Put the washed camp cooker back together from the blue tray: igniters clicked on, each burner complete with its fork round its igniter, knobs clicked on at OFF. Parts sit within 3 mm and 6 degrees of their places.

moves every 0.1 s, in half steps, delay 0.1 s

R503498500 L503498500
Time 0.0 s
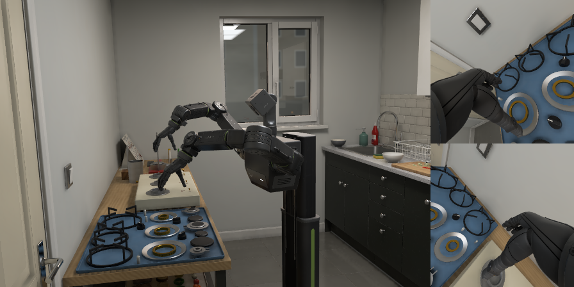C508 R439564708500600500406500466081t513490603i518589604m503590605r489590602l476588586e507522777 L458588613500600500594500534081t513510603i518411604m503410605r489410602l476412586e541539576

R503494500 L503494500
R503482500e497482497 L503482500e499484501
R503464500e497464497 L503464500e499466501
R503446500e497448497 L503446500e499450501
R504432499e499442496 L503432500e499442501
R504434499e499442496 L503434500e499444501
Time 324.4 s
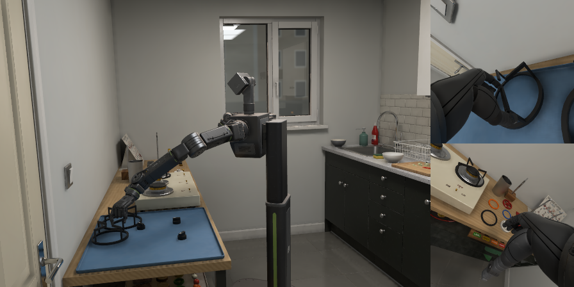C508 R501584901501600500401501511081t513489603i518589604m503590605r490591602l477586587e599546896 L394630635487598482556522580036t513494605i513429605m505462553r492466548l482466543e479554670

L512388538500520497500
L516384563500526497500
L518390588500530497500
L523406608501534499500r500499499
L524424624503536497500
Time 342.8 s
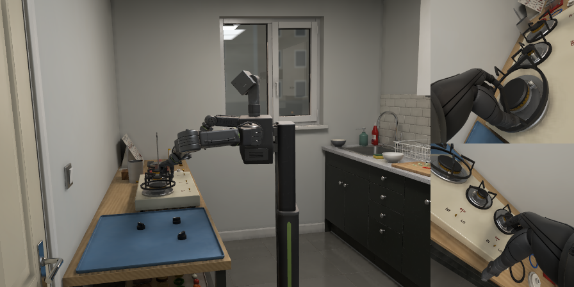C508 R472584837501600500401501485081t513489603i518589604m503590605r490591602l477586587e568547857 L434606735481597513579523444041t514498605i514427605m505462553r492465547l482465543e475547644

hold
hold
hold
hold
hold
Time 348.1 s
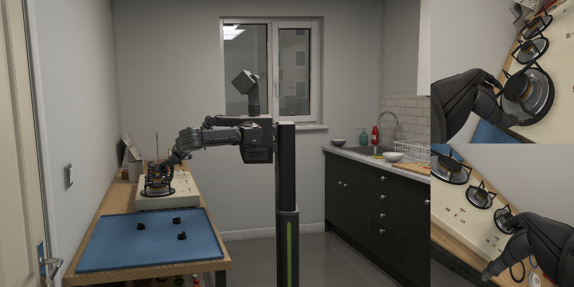C508 R473584837501600500401501485081t513489603i518589604m503590605r490591602l477586587e568547857 L436603727480598508576521438037t513495605i513427605m505464562r492466555l482467550e478544638

L545502357490534490500t500497500i500501500m499500500r499500500l500500501e594458399
L544512358489534488500t500508500i500491500r500500501e600474404
L542520359489534488500t500517500i500482500m500500501r500500501l500500501e602504413
L542532362490536490500e603526420
L541546366492536489500e595546434
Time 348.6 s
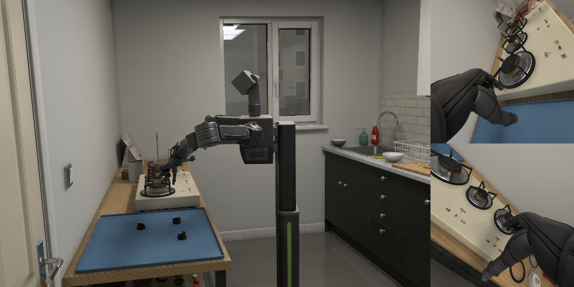C508 R473584837501600500401501485081t513489603i518589604m503590605r490591602l477586587e568547857 L444604699488599505562511422041t513497605i513423606m505464562r492466556l482467550e498538616

L539564373493536490500
L535582386493534490500
L529594409493530490500
L521598435495524491500
L512588461496518493500t500494500i500506500
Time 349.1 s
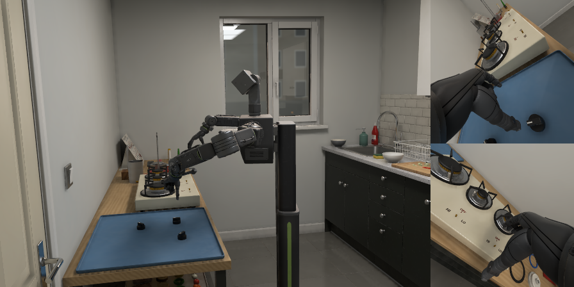C508 R473584837501600500401501485081t513489603i518589604m503590605r490591602l477586587e568547857 L452617674496600502541503409050t513504604i513418605m505464562r492466556l482467550e513546606

L508570479496512496500t500489500i500512500
L504546490499508499500t500488500i500512500
L503524494m500500499r500500499l501500499
Lt499500500i500501500m500499500r499500500
L503502500t500499500i500502500r499500500
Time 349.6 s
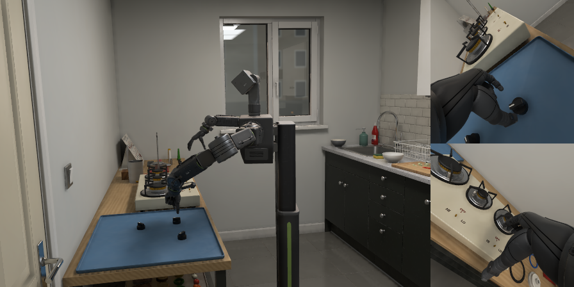C508 R472584837501600500401501485081t513489603i518589604m503590605r490591602l477586587e568547857 L454631669500600500533500406033t513492605i513430605m505464562r492466555l482467550e511550608

Lt501488499i501514499m500500499r500500499l500500499
Lt500499500i500501500m500500501r501500500l500500501
Lt500501500
Li499492500m500500501r500500501l500500501
hold
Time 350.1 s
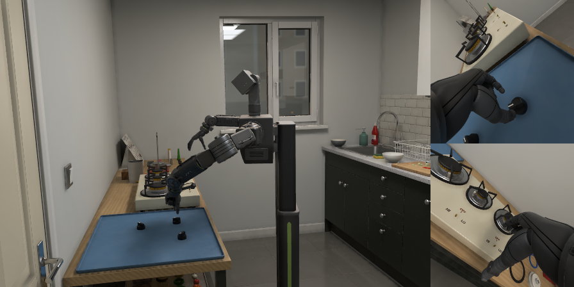C508 R473584837501600500401501485081t513489603i518589604m503590605r490591602l477586587e568547857 L454631669500600500533500406028t513489605i513434605m505463562r492466555l482467550e510550608

L501500501
hold
hold
hold
L503514500
L501530501499500499500
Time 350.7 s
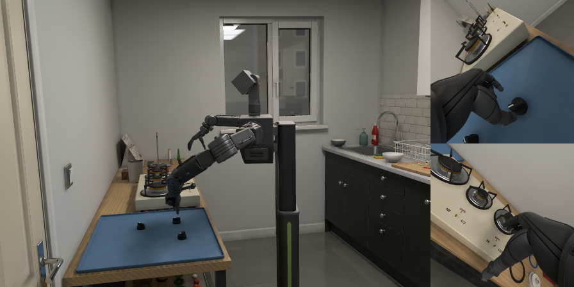C508 R473584837501600500401501485081t513489603i518589604m503590605r490591602l477586587e568547857 L453631670500600500533500406032t513491605i513430605m505463563r492466556l482467550e510551608

L501550501
L501560501e470516518
L503556500
L501544499
L503526497
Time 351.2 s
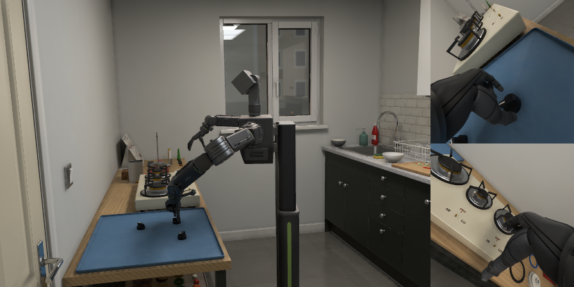C508 R473584837501600500401501485081t513489603i518589604m503590605r490591602l477586587e568547857 L454640670501600500533500406032t513491605i513430605m505463563r492466556l482467550e506553610

hold
hold
Lt500496500i500503500
Lt500494500i500505500
Li500505500
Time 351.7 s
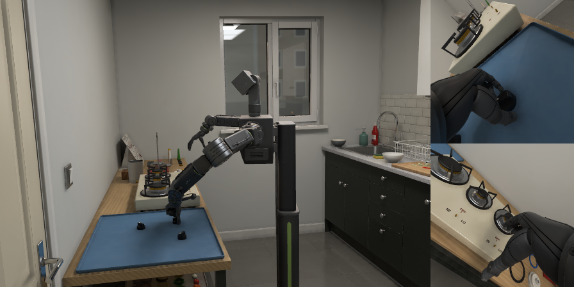C508 R473584837501600500401501485081t513489603i518589604m503590605r490591602l477586587e568547857 L454644670500600500533500406031t513491605i513431605m505463563r492466556l482467550e505555611

Lt500495500i500505500
Lt500496500i500505500
Lt500496500i500505500
Lt500501500i500501500
Lt500495499i500505499m500500499r500500499l500500499
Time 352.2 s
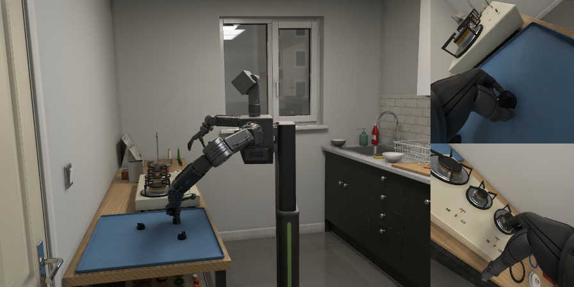C508 R473584837501600500401501485081t513489603i518589604m503590605r490591602l477586587e568547857 L454644670500600500533499406022t513484605i513437605m505463563r492466556l482467550e505555611

Lt500490498i501510498m500500497r500500498l501500498
Lt501485497i502513497
Lt501487497m500500497r500500497l501500498
Lt501486497i501513497m500500497l501500498
Lr500500498
Lm500500497r500500498l500500498
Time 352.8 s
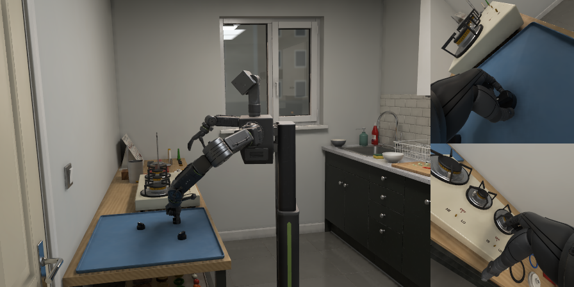C508 R473584837501600500401501485081t513489603i518589604m503590605r490591602l477586587e568547857 L454644670500600500533499406019t513483604i513439605m505463559r492466552l483467548e505555611

Lr500500498l500500498
hold
Lm500500498r500500498l500500498
L501488501
L501470501
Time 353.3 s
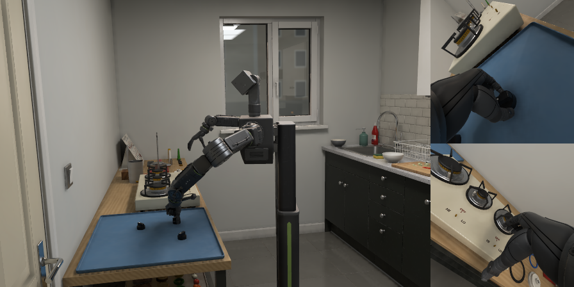C508 R473584837501600500401501485081t513489603i518589604m503590605r490591602l477586587e568547857 L454644670500600500533499406019t513483604i512439605m505463555r492467550l482467545e505555611

L503440506m500499498r500499499l500499499
L504410516
L509390538
L511386567500502500500
Re497502500 L515398594r500499499l500499499e474460514
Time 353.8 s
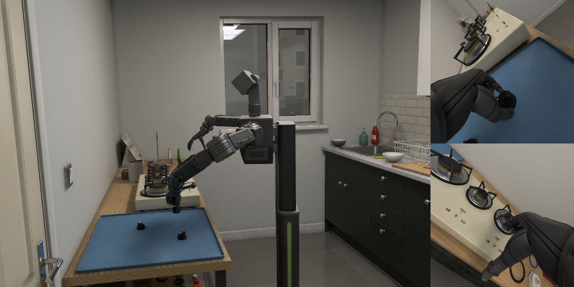C508 R473584837501600500401501485081t513489603i518589604m503590605r490591602l477586587e568547857 L454629673500600500533500406020t513483604i512439605m505462553r492466548l482466544e508550609

L516418615e448460533
Re500496500 L519436629e431460547
L521452638e417462563
L523464642r499499499
L525476645501502501500
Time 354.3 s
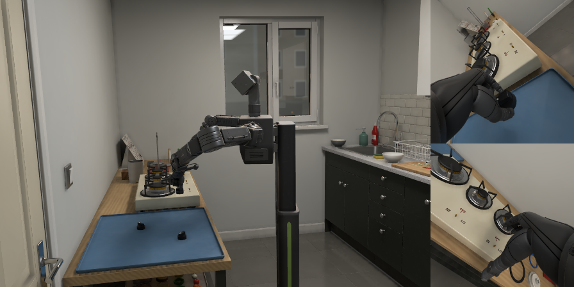C508 R472584837501600500401501485081t513489603i518589604m503590605r490591602l477586587e568547857 L457614698500600499532499405020t513483604i512439605m505462553r492465547l482465543e499542615

L524482646
L524488649
L522494648e418506617
L522498648e427510620
L521500638503500500500
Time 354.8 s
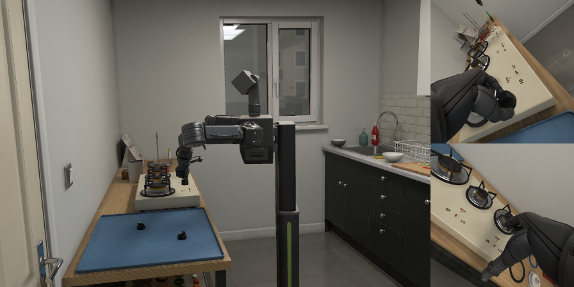C508 R473584837501600500401501485081t513489603i518589604m503590605r490591602l477586587e568547857 L461611728500600498531499405020t513483604i512439605m505462553r491464547l482465543e480539635

L522502624
L516506598
L513512568
L506514538
L505510517
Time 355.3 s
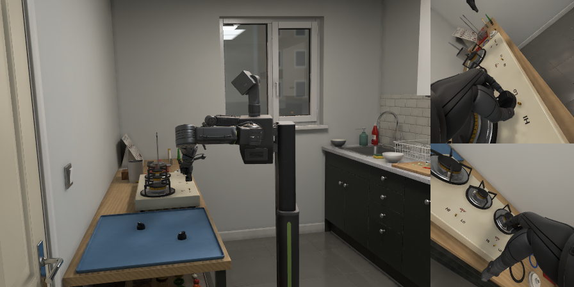C508 R473584837501600500401501485081t513489603i518589604m503590605r490591602l477586587e568547857 L464613750500600499531499405020t513483604i512439605m505462553r491464547l482465543e471543656

L501504504
hold
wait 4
L502500496
hold
hold
